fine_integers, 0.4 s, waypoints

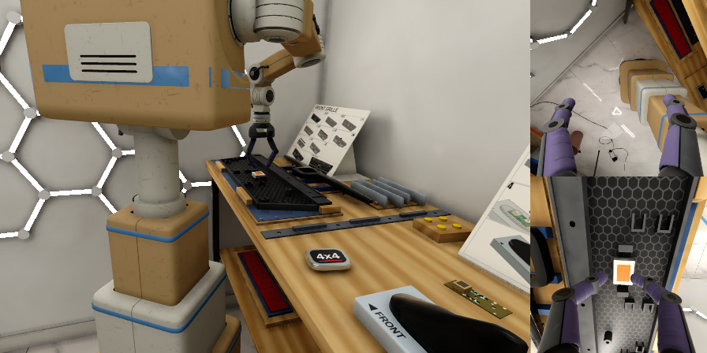R 414 -128 70, 1 -3 -100, -60 80 -3, 33, tips 0 -25 146, 0 25 146. L 255 259 170, 0 0 -100, 0 -100 0, 126, tips 0 75 146, 0 -74 147. Base. Camera -603 -457 328, 92 28 -27, 30 -95 3
41401,-12790,7034,9875,-29799,435,3330,0,-2470,14572,0,2519,14619,25524,25865,17049,31402,1,-32,12610,0,7456,14601,0,-7408,14654,0,0,0

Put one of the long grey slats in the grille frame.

40447,-22231,8630,9875,-29744,276,1427,0,-1482,14421,0,1144,14346,25515,25723,17086,31422,1,-12,12610,0,7458,14600,0,-7410,14652,-3,3,-2
